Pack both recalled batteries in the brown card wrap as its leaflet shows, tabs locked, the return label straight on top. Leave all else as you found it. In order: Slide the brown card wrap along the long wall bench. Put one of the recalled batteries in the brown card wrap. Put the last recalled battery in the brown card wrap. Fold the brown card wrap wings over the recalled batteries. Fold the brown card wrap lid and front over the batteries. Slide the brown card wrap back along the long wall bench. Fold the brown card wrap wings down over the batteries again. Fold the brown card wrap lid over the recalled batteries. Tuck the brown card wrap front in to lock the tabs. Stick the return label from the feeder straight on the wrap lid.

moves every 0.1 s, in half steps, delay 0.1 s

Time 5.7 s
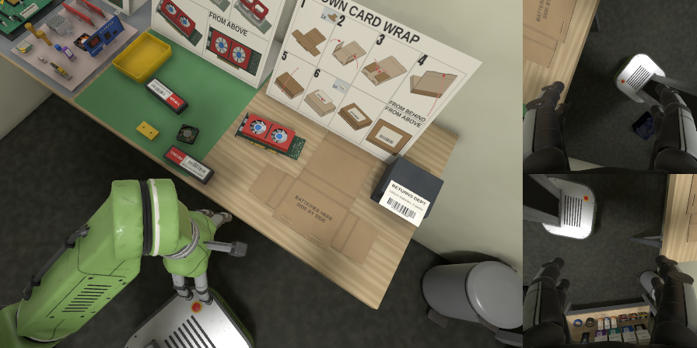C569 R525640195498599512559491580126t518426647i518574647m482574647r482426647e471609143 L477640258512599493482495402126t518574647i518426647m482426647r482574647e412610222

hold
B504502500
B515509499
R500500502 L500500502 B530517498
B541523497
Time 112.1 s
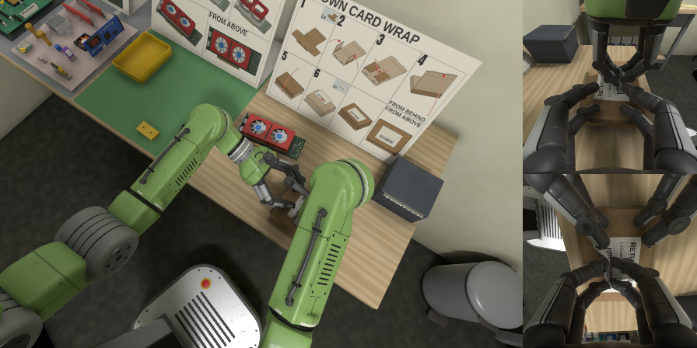C569 R531670281500600501559499581000t519495646i518505646m482506646r482495645e502616210 L520668294573547451444501417030t518523647i518477647m482477647r482523646e431629261

Rt500497500i500503500m500502500r500497500
R498506498t500496500i500503500m500502500r500496501
Rt500494501i500505500m500504500r500494501
Rt500486501i500511500m500510500r500485502
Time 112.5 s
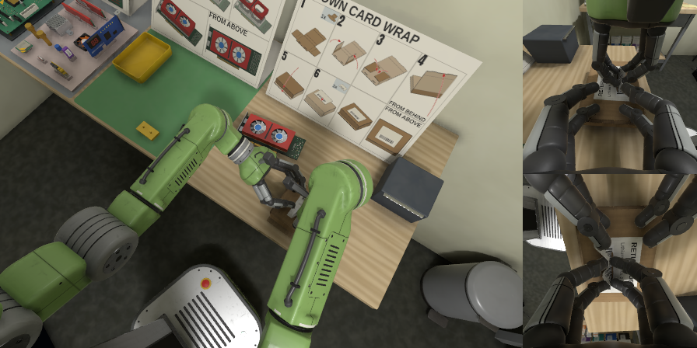C569 R531670281500600501559499581000t519493645i518509647m482509646r482494644e501616210 L520668294573547451444501417030t518523647i518477647m482477647r482523646e432629262

Rt500481501i500514500m500513500r500478502 Lr500502501
Rt500483500r500479502
Rt500487500m500508501r500484501
Rt500491501i500507502m500507502r500488501 Lm500498500
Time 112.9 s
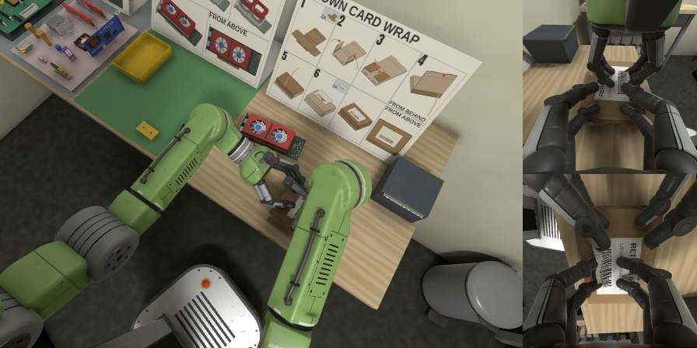C569 R531671281500600500559499580025t519477646i518518645m482518645r482478646e501617210 L520668294573547451444501417030t518523647i518477647m482478647r482524647e432628262

Rt500499500i500497500m500498500r500501500 Lr500500501
Rt500514497i500484495m500484495r500516495 Lm500497500
Rt500524493i500472488m500473489r500528489 Lr500500501
Rt500522492i500474487m500474487r500529488
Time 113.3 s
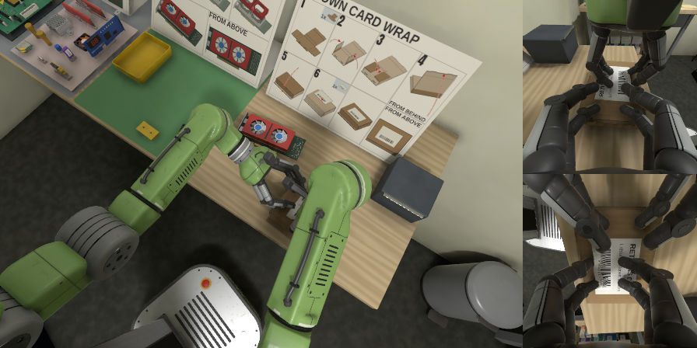C569 R530671281500600501559499581024t519476645i518516645m482516645r482478645e501617210 L520668294573547450444501417030t518523647i518477647m482478646r482523647e432628262

Rt500510497i500488495m500488495r500514495 Lm500498501
Rt500502501i500498502m500496500r500506500
Rt500498502i500503503m500500502r500501501
R500498498t500497502i500506503m500503502r500498501
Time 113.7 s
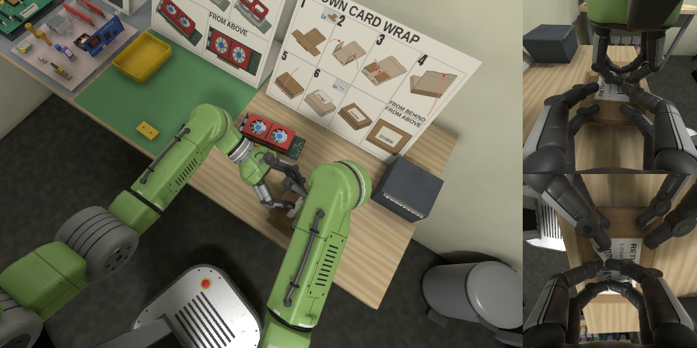C569 R530671281500600500559499581000t519489642i518501639m482504640r482492641e501617210 L520668294573547450444501417030t518523647i518477647m482477646r482523647e432628262

Rt500496502i500508503m500504502r500496502
R502498500t500495502i500507503m500505502r500494502 Lr500501501
Ri500506502m500506502r500494502
R502500502t500497501i500504502m500505502r500494502
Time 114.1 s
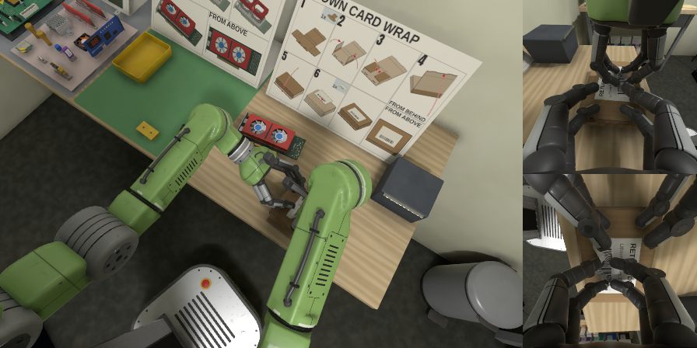C569 R530670281500600500559499581008t519485645i518509644m482508644r482489643e501616210 L520668294573547450444501417030t518523647i518477647m482478647r482523647e432628262

R502500502i500503502m500504502 Lm500497501
R502500502t500498500i500503501m500503501
R502502502t500498500r500497501
R504502502
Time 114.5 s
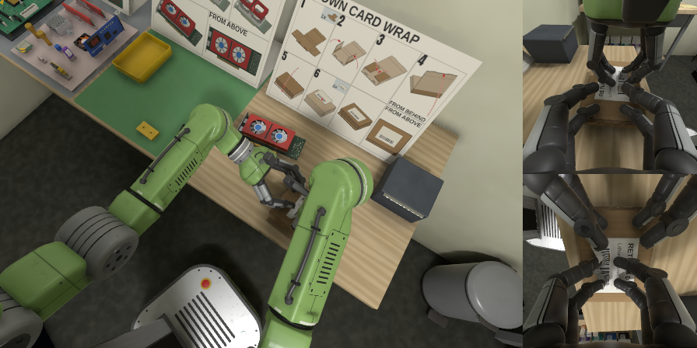C569 R531670281500600500559500581016t519482646i518513646m482513646r482484645e502616211 L520668294573547450444501417030t518523647i518477647m482478647r482523647e432628262

R504500502m500501500
R504500502r500498501
R502502502i500501500 Lm500496501
R502502502
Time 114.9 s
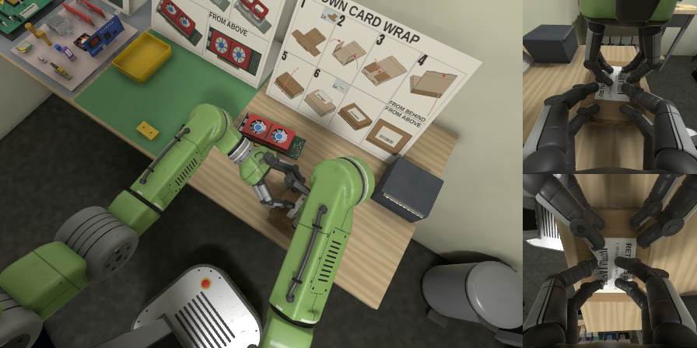C569 R531670282500600500559500581018t519480646i518514646m482515646r482483645e502616211 L520668294573547450444501417030t518523647i518477647m482478647r482523647e432628262

Rt500499501
hold
hold
R497502494
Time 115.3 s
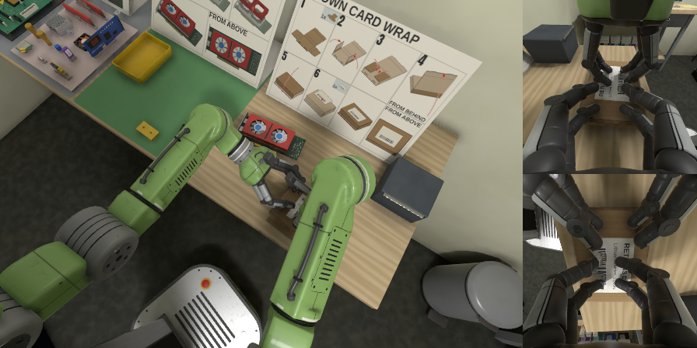C569 R532670283500600500559500581019t519480646i518515646m482515646r482483645e502616212 L520668294573547450444501417030t518523647i518477647m482477647r482523647e432628262

R495500492
R495500490
R495498492 Lr500501500
R495496492
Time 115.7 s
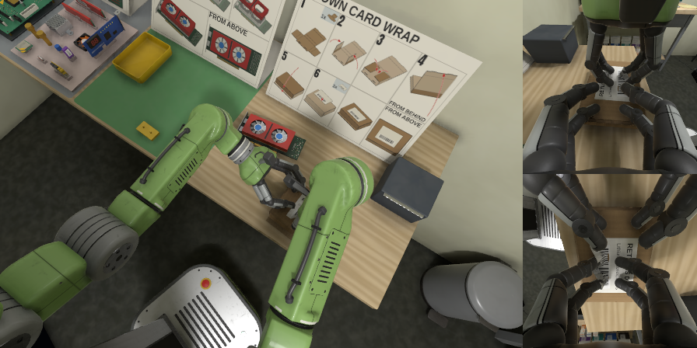C569 R531670282500600500559500581019t519480647i518515646m482515646r482482645e502616210 L520668294573547450444501417030t518523647i518477647m482477647r482523647e432628262

R495496490
R493494491 Lm500495501
R493494491t500501499
R495492490
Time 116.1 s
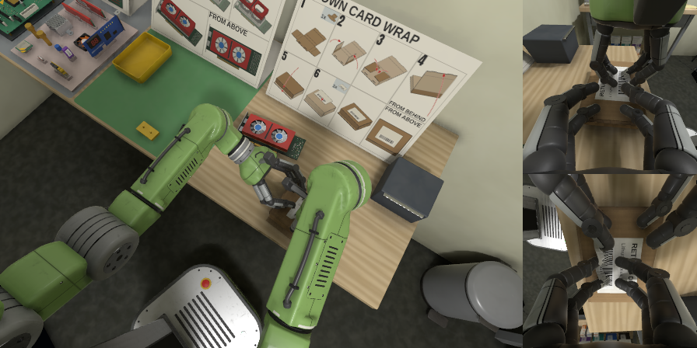C569 R530670280500600500559499581020t519480647i518515646m482515646r482484646e501617209 L520668294573547450444501417030t518523647i518477647m482478646r482524646e431629261

R495492490t500501500 Lr500500501
R495492490 Lm500494501
R495494490t500497500i500503500m500503500r500494500 Lm500495501r500499501
Ri500508501m500508501r500494501 Lr500499501
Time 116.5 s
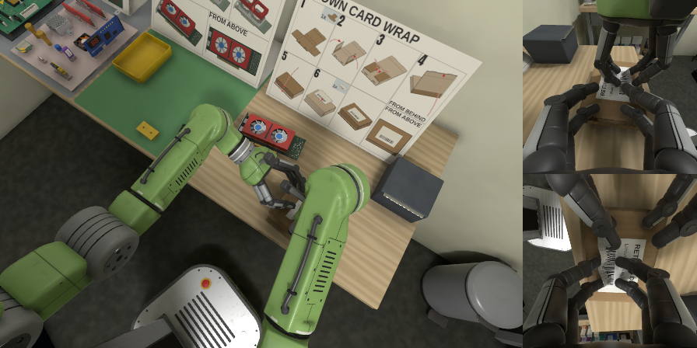C569 R529669279500600501559499581019t519481646i518515646m482515646r482483646e500617207 L520668294573547450444501417030t518523647i518477647m482477646r482524646e432628261

hold
Rt500498501
Lm500497501
R500500498 L500510498500500502500
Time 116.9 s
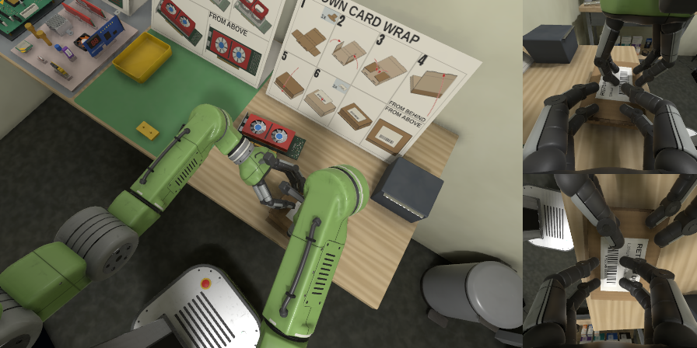C569 R528669278500600500559499581029t519478646i518522647m482522647r482477647e500617207 L520668294573547450444501417030t518523647i518477647m482476647r482524647e432628262

Lm500498501r500499500
R504496502
R513490507 Lr500498500
R519490510
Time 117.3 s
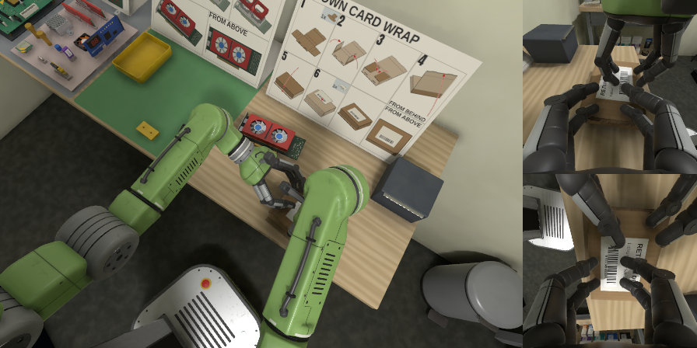C569 R529669278500600500559499581030t519477647i518523647m482523647r482477647e500616207 L520668294573547450444500417030t518523647i518477647m482476647r482524647e432628262

R523500512 Lm500498501
R521510508
R512518503 Lr500497500
R504518500 Lm500498500r500497499
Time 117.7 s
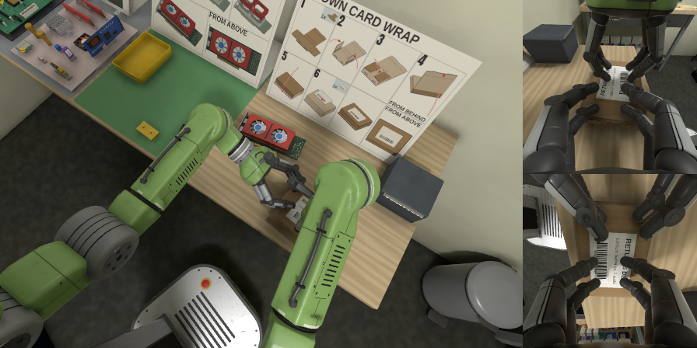C569 R533669280500600500559500581030t519477647i518523647m482523647r482477647e503615210 L520667294573547450444500417030t518523647i518477647m482476647r482524647e432628262

hold
Lm500499500r500496499
hold
Rr500501500
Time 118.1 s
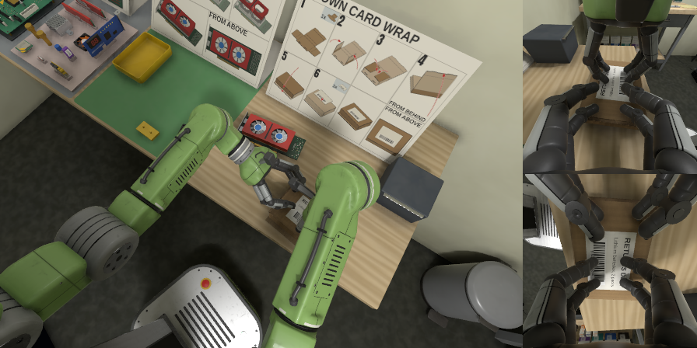C569 R533671281500600500559499581030t519477647i518523647m482523647r482477647e503616210 L520668294573547450444500417030t518523647i518477647m482476646r482524647e432628262

R500494498 L500504498m500500501
R502478496504500498500 L498494498
R509462491509500493500t500495500i500505500m500506500r500495500 L496482504502500504500
R518456480513500489500t500490500i500511500m500511500r500489500 L494468517505500508500r500501500
R529454471519500486500t500489500i500512500m500512500r500488500 L491456529509500513500m500501499
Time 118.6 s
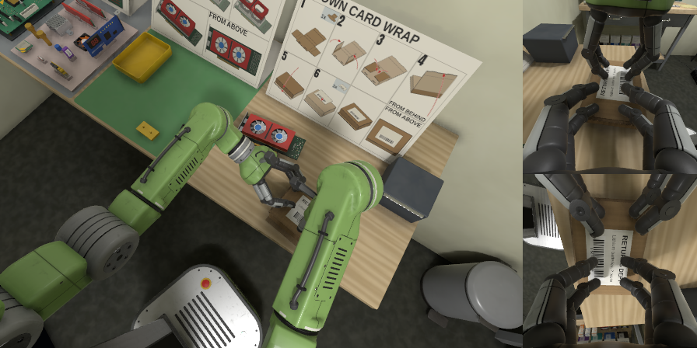C569 R534667280502600503559496580033t519475647i518524647m482524647r482476647e502616208 L520666295573548451444500417030t518523647i518477647m482476647r482521646e432628262

R541454464525500484500 L488450539514500519500
R548454459526500479500 L487450548516500521500r500501500
R552454457526500477500r500498500 L487450552516500523500
R552456459526500479500 L487448552516500523500
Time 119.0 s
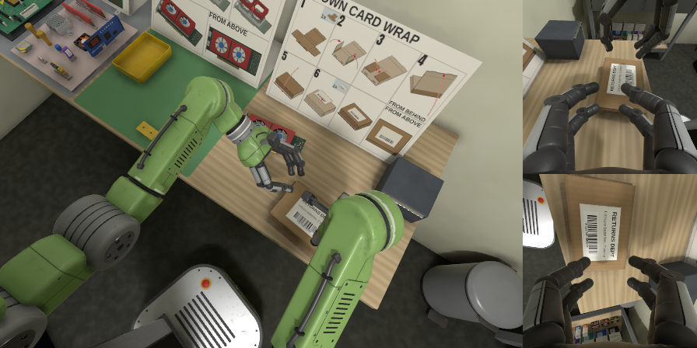C569 R543657274514597520558476578055t519465647i518535647m482535647r482465647e499619197 L517657303566560455444500417030t518523647i518477647m482477646r482522646e434622266

R552456459528500479500 L487450552516500523500
R539466468522500482500 L490460539512500517500
R518482482e494518484 L494478519507500509500e510482515
hold
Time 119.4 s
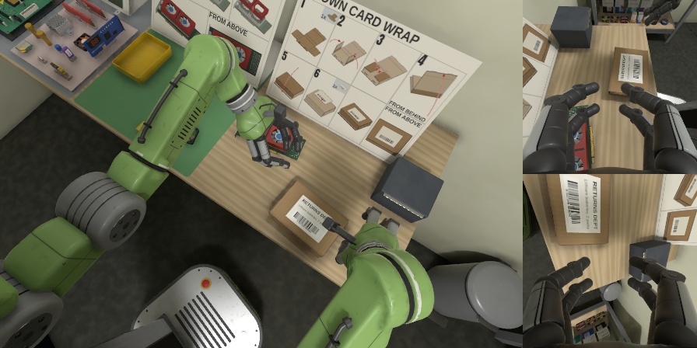C569 R554648267527589537552454572055t519465647i518536647m482536647r482464647e496624186 L514648314557573462444500417030t518523647i518477647m482477646r482523646e438615273

hold
hold
hold
hold
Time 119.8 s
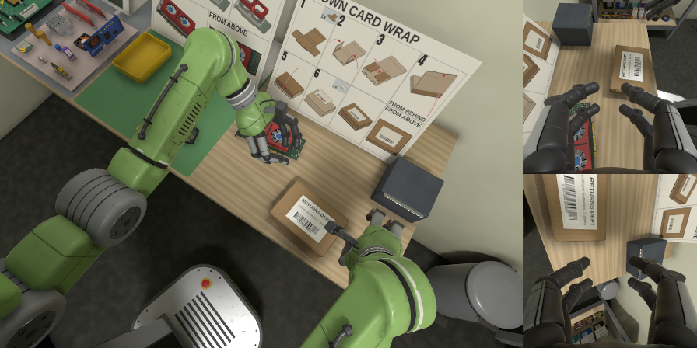C569 R554648267528588538552453571055t519465647i518536647m482536647r482464647e496625186 L514648314555574463444500417030t518523647i518477647m482477646r482523646e438614273

R498502498
hold
hold
hold
hold
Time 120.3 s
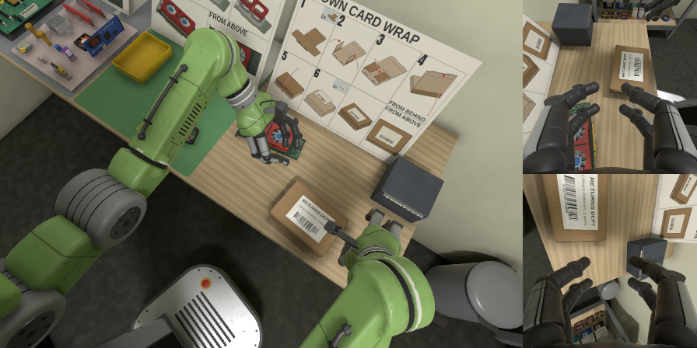C569 R554648267528588538552453571055t519465647i518536647m482536647r482464647e496625186 L514648314555574463444500417030t518523647i518477647m482477646r482523646e438614273

hold
hold
hold
hold
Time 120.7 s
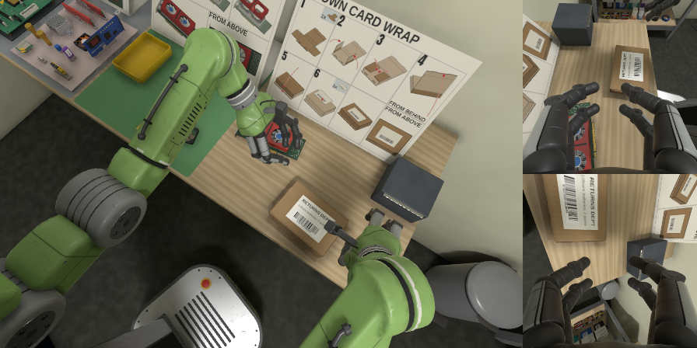C569 R554648267528588538552453571055t519465647i518536647m482536647r482464647e496625186 L514648314555574463444500417030t518523647i518477647m482477646r482523646e438614273

hold
hold
hold
hold
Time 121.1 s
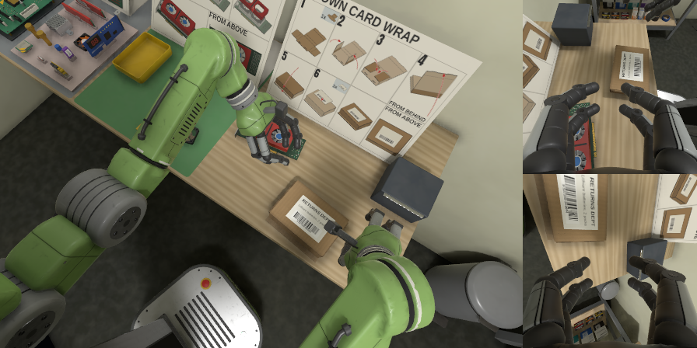C569 R554648267528588538552453571055t519465647i518536647m482536647r482464647e496625186 L514648314555574463444500417030t518523647i518477647m482477646r482523646e438614273

done
